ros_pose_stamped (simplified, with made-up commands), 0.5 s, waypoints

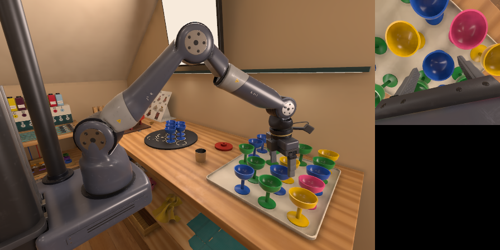R 547 -355 110, 14 -11 -98, -58 -81 1, 88. Base. Camera -67 -523 445, 64 70 -30, 73 -68 -2
pose: {position: {x: 0.5469, y: -0.3553, z: 0.1103}, orientation: {x: 0.948, y: -0.305, z: 0.082, w: 0.031}}
gripper: {position: 0.0875}
base: {forward: 0.0000, left: 0.0000, turn_left: 0.000}

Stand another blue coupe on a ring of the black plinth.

pose: {position: {x: 0.5464, y: -0.3561, z: 0.0932}, orientation: {x: 0.949, y: -0.303, z: 0.082, w: 0.030}}
gripper: {position: 0.0845}
base: {forward: 0.0002, left: -0.0002, turn_left: 0.000}
